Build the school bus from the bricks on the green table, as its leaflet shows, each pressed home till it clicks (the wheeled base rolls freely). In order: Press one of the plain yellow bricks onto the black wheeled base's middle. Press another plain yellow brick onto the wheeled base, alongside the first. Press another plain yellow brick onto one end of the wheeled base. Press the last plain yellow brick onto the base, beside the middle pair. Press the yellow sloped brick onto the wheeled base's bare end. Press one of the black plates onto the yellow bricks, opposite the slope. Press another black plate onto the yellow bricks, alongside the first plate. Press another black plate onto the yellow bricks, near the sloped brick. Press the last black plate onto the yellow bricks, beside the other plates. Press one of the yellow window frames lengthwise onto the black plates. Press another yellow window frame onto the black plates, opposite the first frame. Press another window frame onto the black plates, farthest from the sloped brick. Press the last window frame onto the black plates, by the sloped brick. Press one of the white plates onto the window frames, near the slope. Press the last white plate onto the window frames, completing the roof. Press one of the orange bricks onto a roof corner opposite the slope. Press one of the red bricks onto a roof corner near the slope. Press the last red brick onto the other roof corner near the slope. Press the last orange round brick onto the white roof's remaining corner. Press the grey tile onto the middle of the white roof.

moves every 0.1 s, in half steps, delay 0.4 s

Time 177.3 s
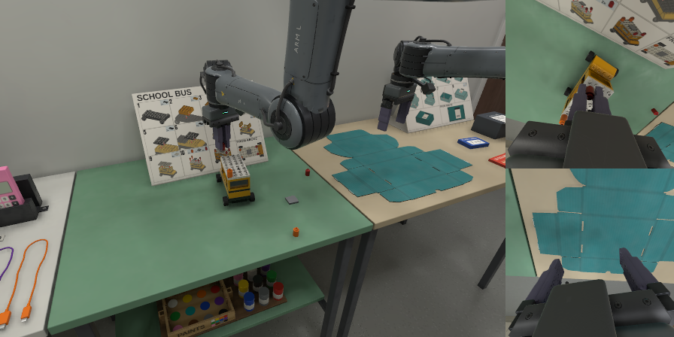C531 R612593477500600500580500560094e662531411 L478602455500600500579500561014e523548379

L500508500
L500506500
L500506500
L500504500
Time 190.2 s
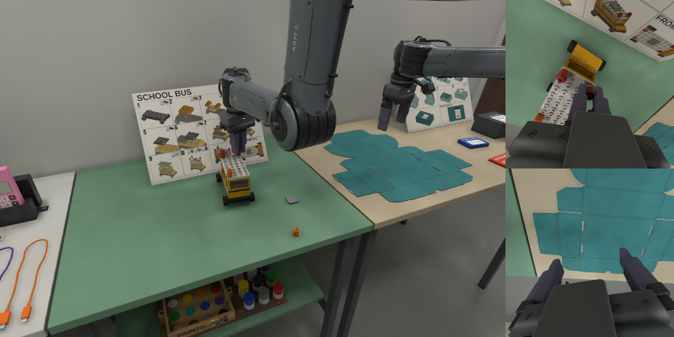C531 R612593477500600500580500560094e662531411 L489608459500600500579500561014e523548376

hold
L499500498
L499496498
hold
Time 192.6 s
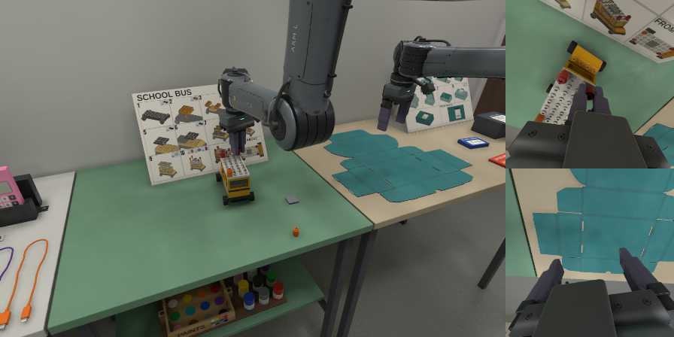C531 R611593477500600500580500560094e662531411 L489608459500600501579500561014e522548376

L500500500
hold
hold
hold
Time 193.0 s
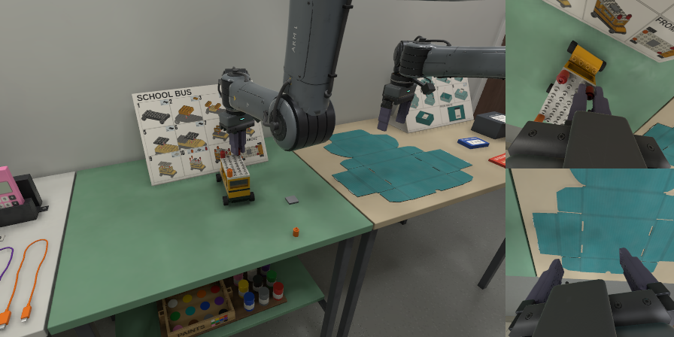C531 R612593477500600500580500560094e662531411 L489608459500600500579500561014e522548376

L501498502
hold
L501500502500498500500
L500502500
L500504500
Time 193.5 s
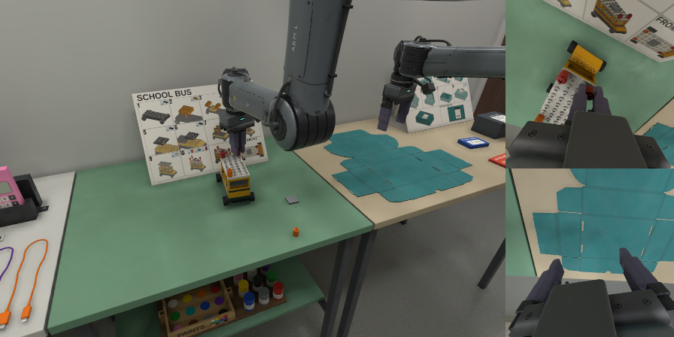C531 R612593477500600500580500560094e662531411 L489608459500600500579500561014e522548376

hold
hold
hold
L500504500
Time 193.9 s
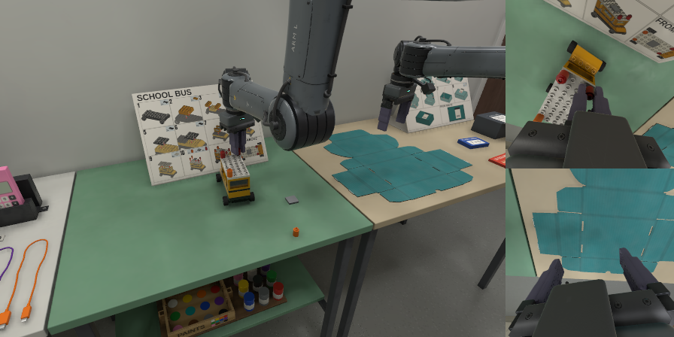C531 R612593477500600500580500560094e662531411 L489608459500600500579500562014e522548376

L500508500
L502510499
L501510498
hold
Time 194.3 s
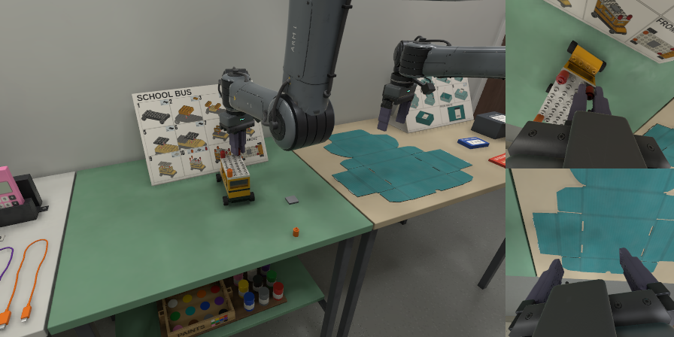C531 R612593477500600500580500560094e662531411 L489609459500600500579500562014e522548376

L501506498
L501504498
L501502498
hold
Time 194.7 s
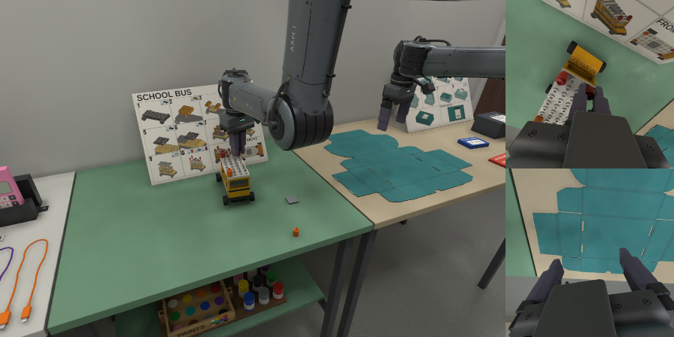C531 R611593477500600500580500560094e662531411 L489609459500600500579500562014e522548376

hold
hold
L500502500500500500510
L500502500500500500509
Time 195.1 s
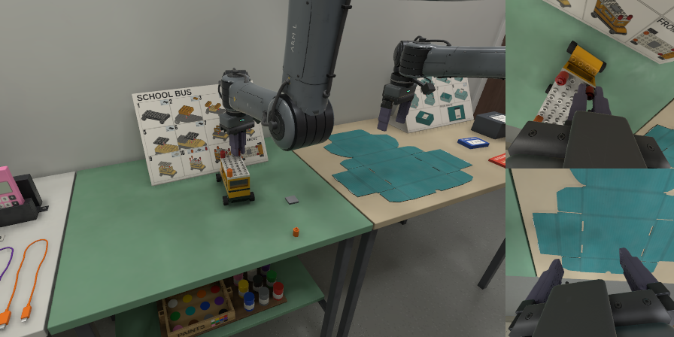C531 R612593477500600500580500560094e662531411 L489609459500600500579500562014e522548376

hold
hold
hold
L500498500
hold
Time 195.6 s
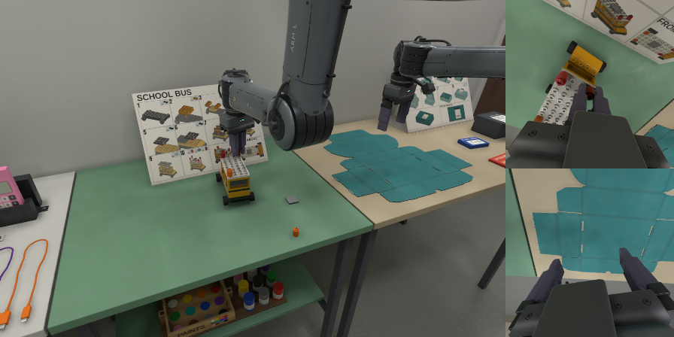C531 R612593477500600500580500560094e662531411 L489609459500600500579500562017e522548376

hold
hold
L500482500
L501462498
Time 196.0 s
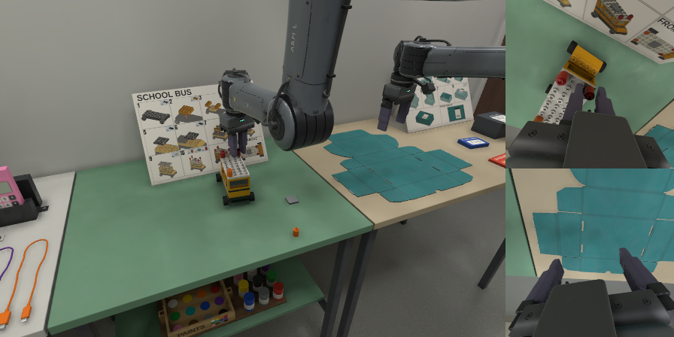C531 R612593477500600500580500560094e662531411 L489609459500600500579500562023e522548376

L509458487
L519468470500500500504
L536488447
L549504425
L556516413
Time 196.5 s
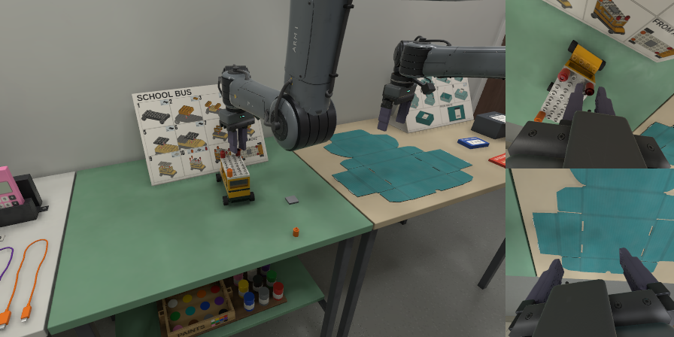C531 R612593477500600500580500560094e662531411 L489605459500600500579500561023e523548376

L559520408e533486406
L559522410e525480405
L558526413e505474401
L556536413e482468399
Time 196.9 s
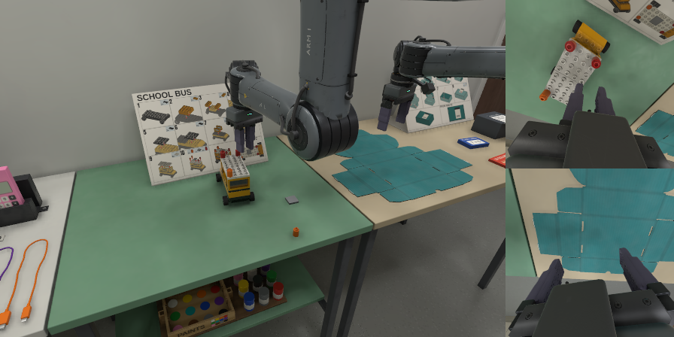C531 R612593477500600500580500560094e662531411 L496602448500600500579500561027e531548365

L552546416e459464405
L551550420e435462416
L552552422
L549550425
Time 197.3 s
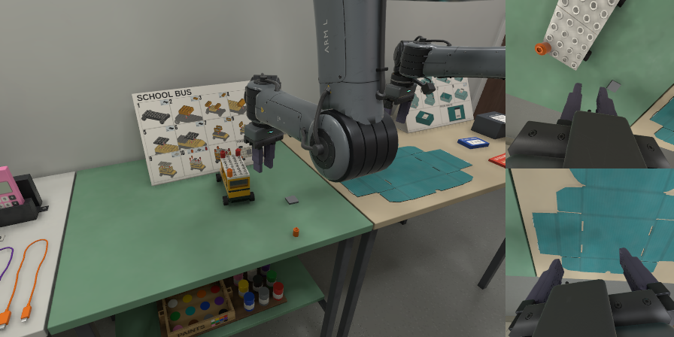C531 R612593477500600500580500560094e662531411 L509607428500600500579500561027e535544343

L544544433
L532534450
L520522468
L511510485
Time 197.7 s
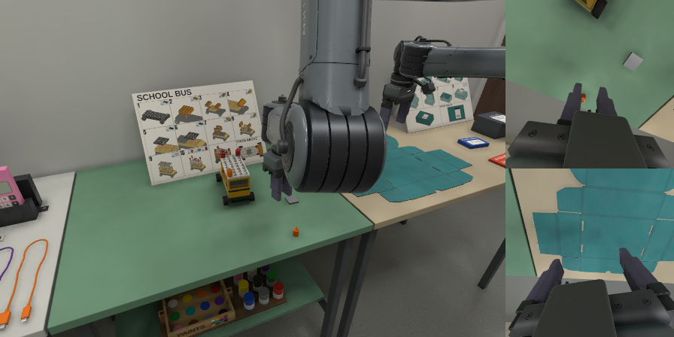C531 R612593477500600500580500560094e662531411 L521617410500600500579500561027e520535324

hold
hold
hold
hold
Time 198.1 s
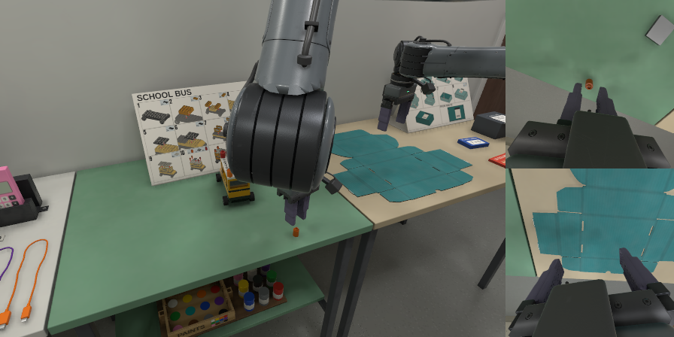C531 R612593477500600500580500560094e662531411 L529625398500600500579500561027e508530319

L500500500
L500512500
L501532502
L502540501
L500534500
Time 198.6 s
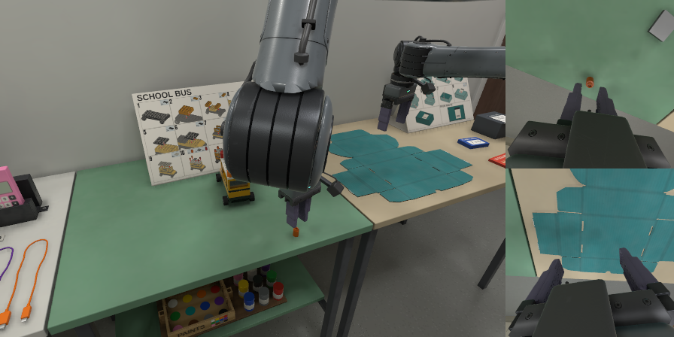C531 R612593477500600500580500560094e662531411 L529625397500600500579500561027e508530319

L499524498
L500516500
hold
L500502500
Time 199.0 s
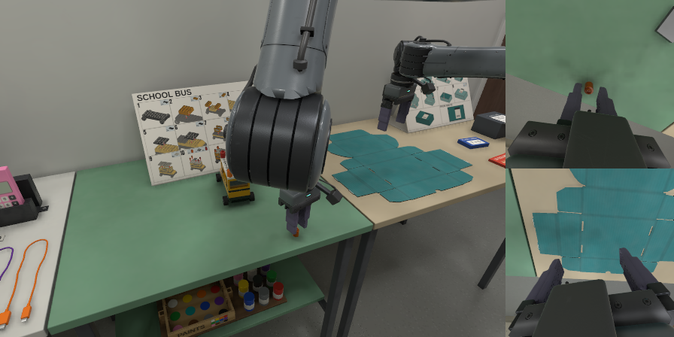C531 R612593477500600500580500560094e662531411 L529632398500600500579500561027e509532321

L500500500500500500480
hold
hold
hold
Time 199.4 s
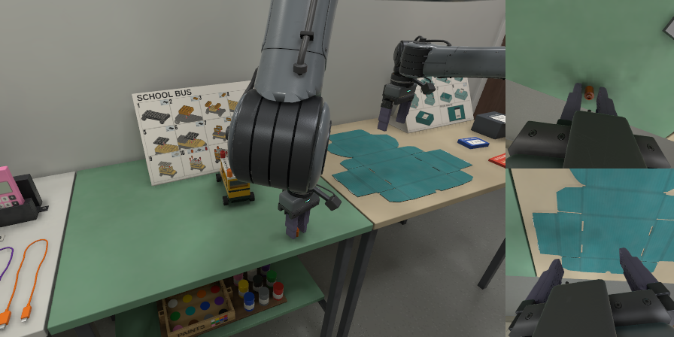C531 R612593477500600500580500560094e662531411 L529635397500600500579500561027e509533323

hold
hold
hold
hold
L500486500
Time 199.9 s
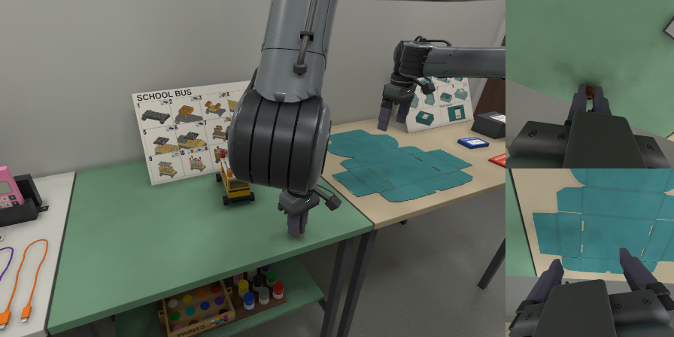C531 R612593477500600500580500560094e662531411 L529635398500600500579500561014e509533323

L499468502
L488454511
L477444525
L460440546
L444438562
L437436566
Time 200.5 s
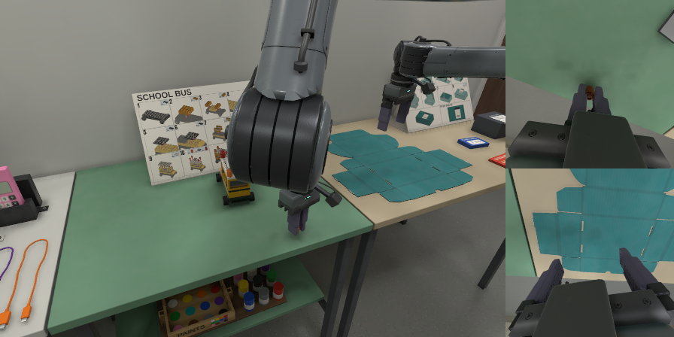C531 R612593477500600500580500560094e662531411 L529631398500600500579500561014e509532321

L435438567
L433440567
L431444570
L437454566
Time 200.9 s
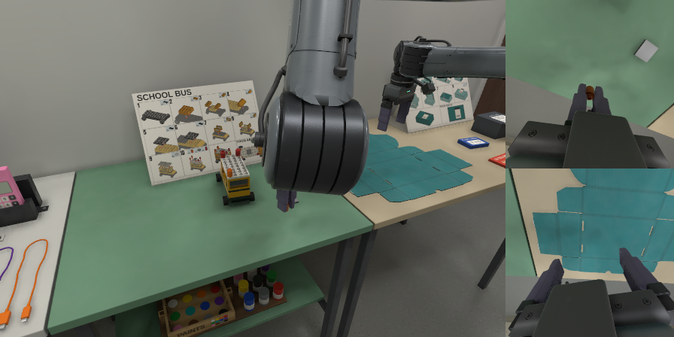C531 R611593477500600500580500560094e662531411 L520618407500600501579500561014e520534322

L443468560
L458488544
L474506527
L488510511
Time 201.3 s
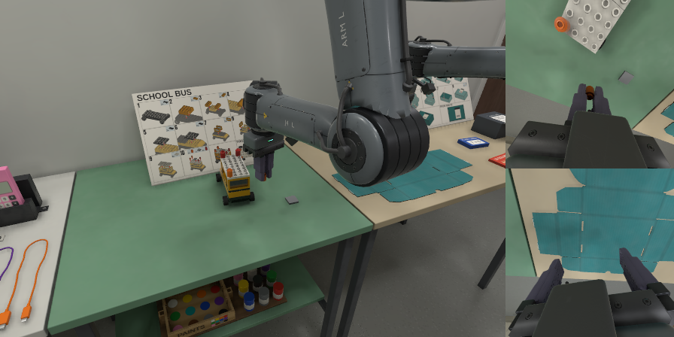C531 R612593477500600500580500560094e662531411 L506605422500600500579499561014e542542342

L497504503500500500500
hold
hold
L502512501
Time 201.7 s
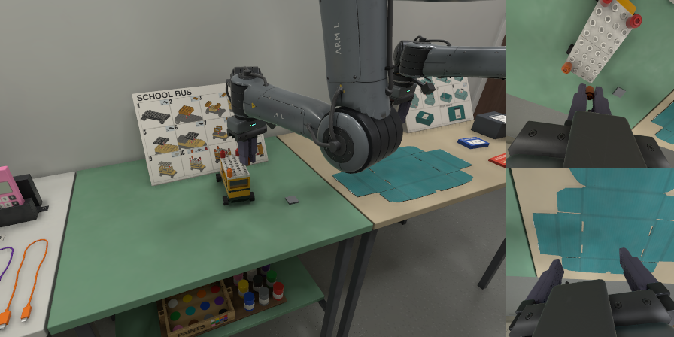C531 R611593477500600500580500560094e662531411 L497602432500600500579500561014e541546355

L501524502
L500520500
L500512500
L500510500
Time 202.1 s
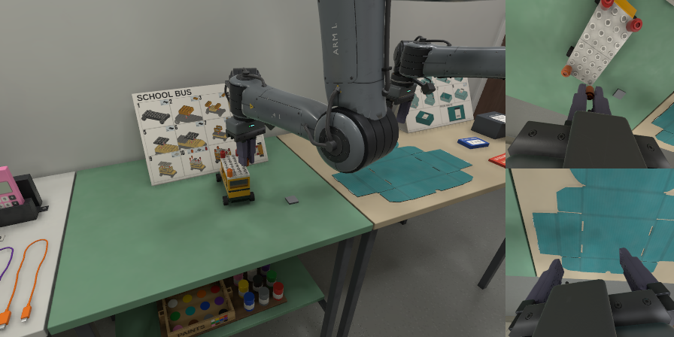C531 R612593477500600500580500560094e662531411 L496602432500600500579500561014e540546356

L500510500
L501506502
L500504500
L500504500
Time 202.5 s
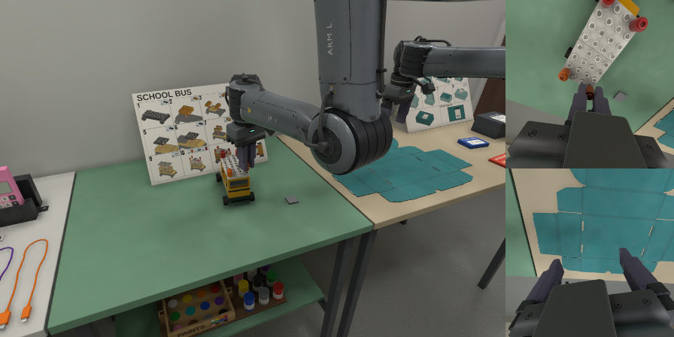C531 R612593477500600500580500560094e662531411 L496606432500600500579500561014e537546354

L500504500
hold
L500502500
hold
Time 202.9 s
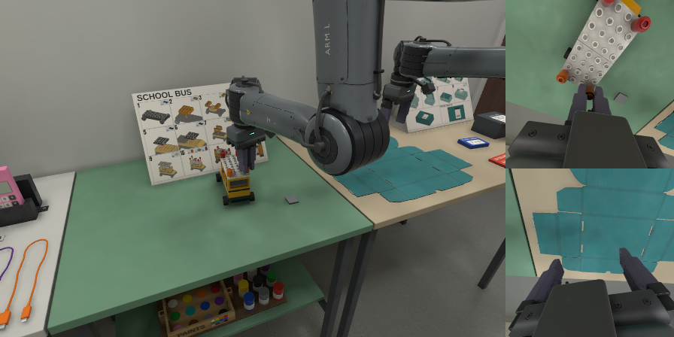C531 R612593477500600500580500560094e662531411 L496608432500600500579500561014e536546354

hold
L500504500
L500508500
L500510500
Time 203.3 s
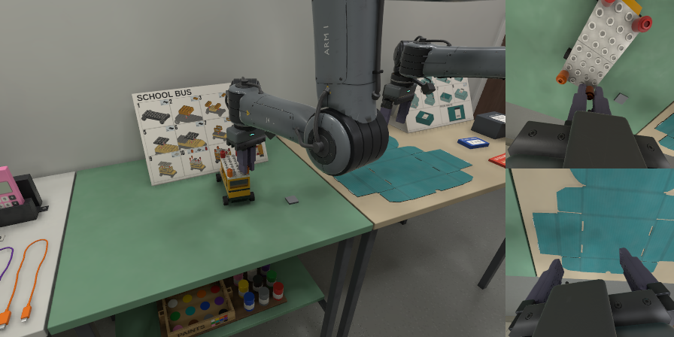C531 R612593477500600500580500560094e662531411 L496608432500600500579500561014e536546354

L500508500
hold
hold
L501504498
L501502498
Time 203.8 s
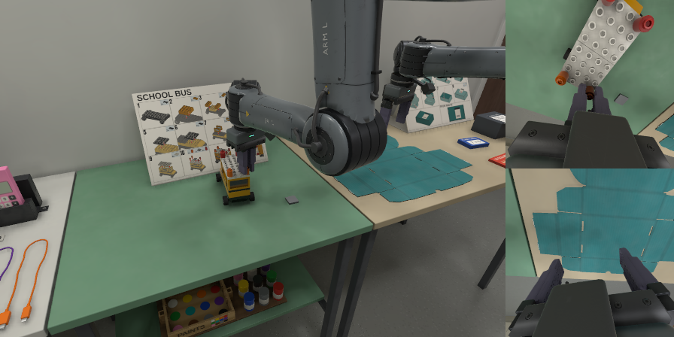C531 R612593477500600500580500560094e662531411 L496609432500600500579500561014e535546353

hold
hold
hold
L500502500500500500510
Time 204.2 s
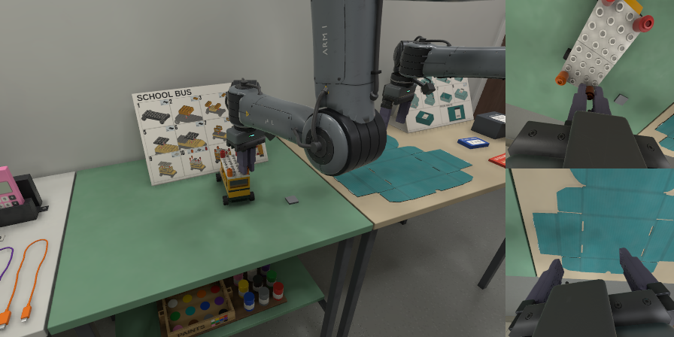C531 R611593477500600500580500560094e662531411 L496609432500600500579500561014e535546353

L500502500500500500509
hold
hold
hold
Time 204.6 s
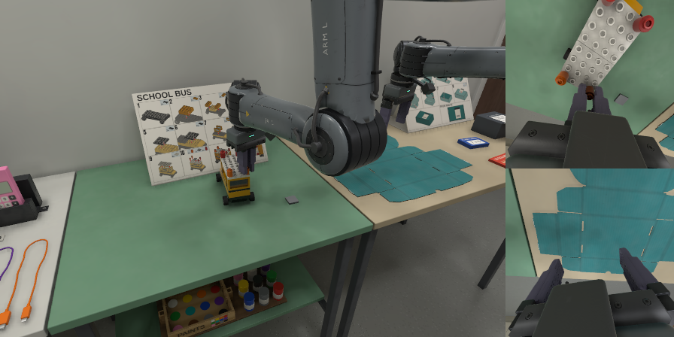C531 R611593477500600500580500560094e662531411 L496609432500600500579500561014e535546353

hold
L500498500
hold
hold
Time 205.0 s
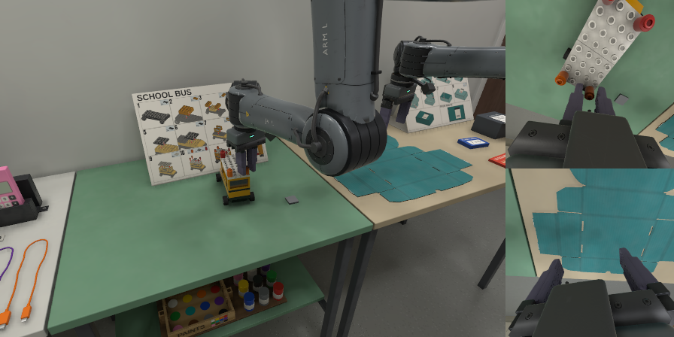C531 R612593477500600500580500560094e662531411 L496610432500600500579500561023e535546353

hold
L500482500
L502464499
L517462502500504500500
L536470503500510500516
L565494504498516501500
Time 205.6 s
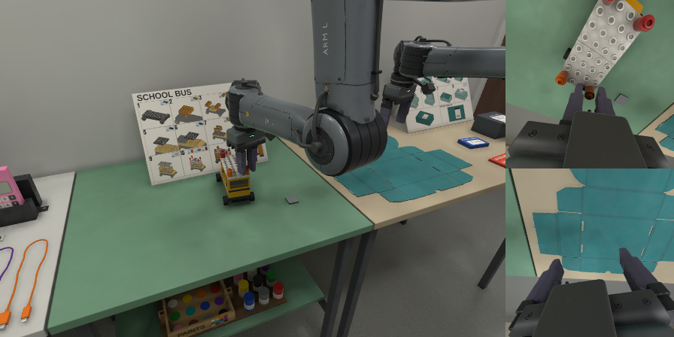C531 R612593477500600500580500560094e662531411 L496609432500600500579500561023e535546353

L586522506498520501500
L590552505500524500500
L584574507501526498500
L571580504499524498500
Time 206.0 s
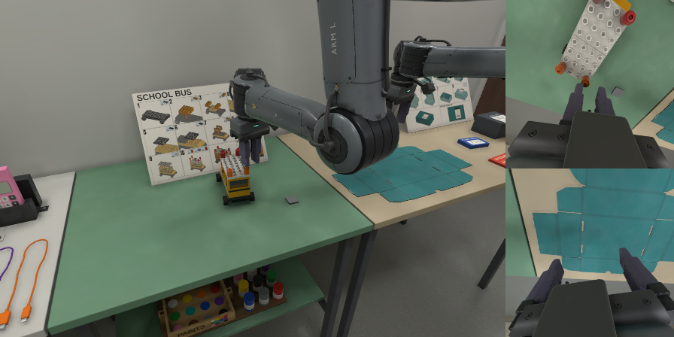C531 R612593477500600500580500560094e662531411 L500602433500600500581500559023e540546354

L563576504500520500500
L546558502502512499500
L529540501501506498500
L515520500
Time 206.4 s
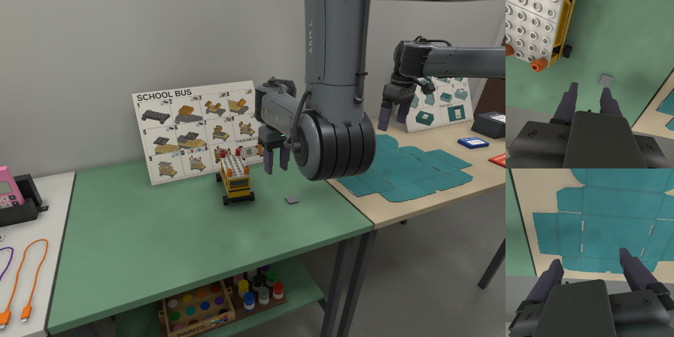C531 R612593477500600500580500560094e662531411 L519612434500600500590500543039e527545347

hold
hold
hold
L501524502e481500513
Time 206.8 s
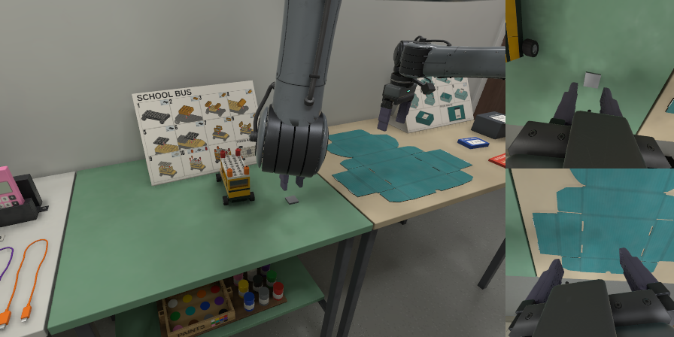C531 R612593477500600500580500560094e662531411 L530625434500600500594500534039e515546350

L501546502
L496544501
L499536498
L501524498
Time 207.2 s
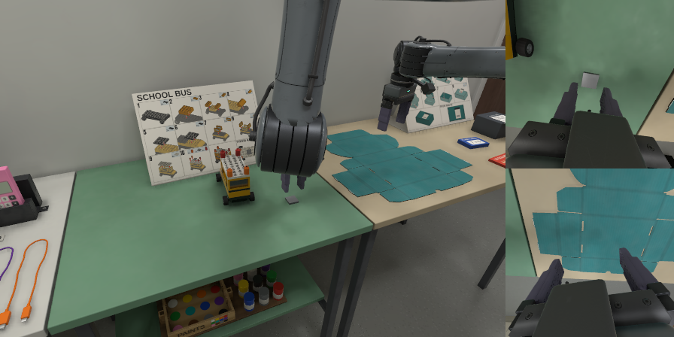C531 R612593477500600500580500560094e662531411 L530625434500600500594500534039e515546350

L500512500
hold
hold
L500500500500500500481
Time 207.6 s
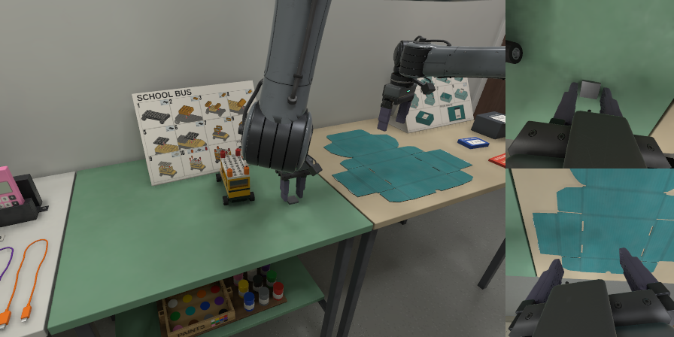C531 R612593477500600500580500560094e662531411 L530634435500600500594500534039e510546354

hold
hold
hold
hold
hold
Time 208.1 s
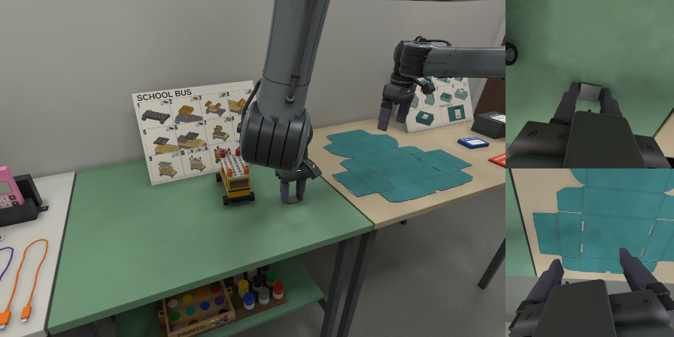C531 R612593477500600500580500560094e662531411 L530636434500600500594500534039e510546355

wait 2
L500486500
L500468500
L490450503500502500500
L477436506
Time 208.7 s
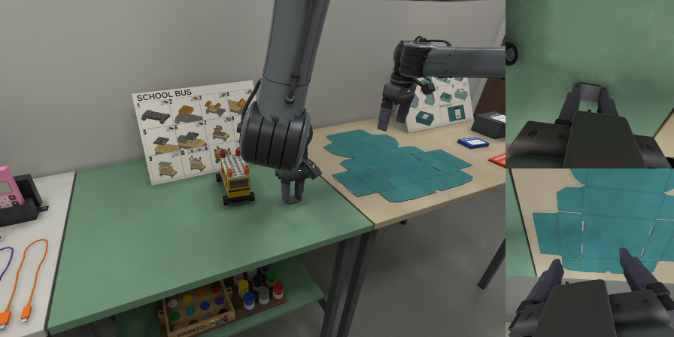C531 R612593477500600500580500560094e662531411 L530636434500600500594500534031e510546355

L457424511500504500500
L440416514
L432414516498504501500
L428418517499504502500
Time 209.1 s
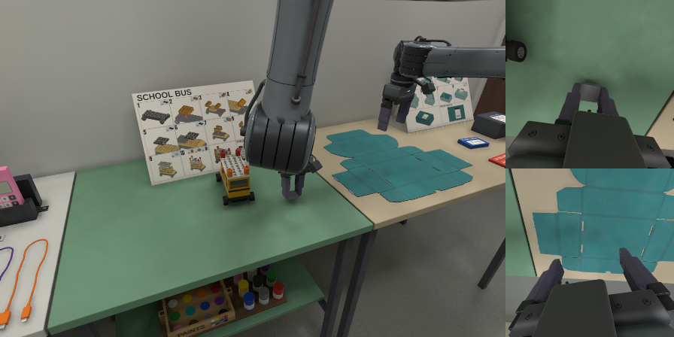C531 R612593477500600500580500560094e662531411 L529629435500600500594500533031e512546352

L416438518499504502500
L402460520498504501500
L400482522500504500500
L411496523
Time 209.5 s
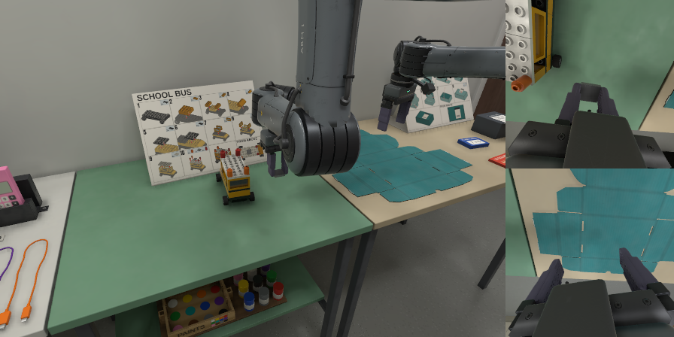C531 R612593477500600500580500560094e662531411 L517611438501600500595499530031e529547352

L432506518501502502500
L457512511
L480510503
hold
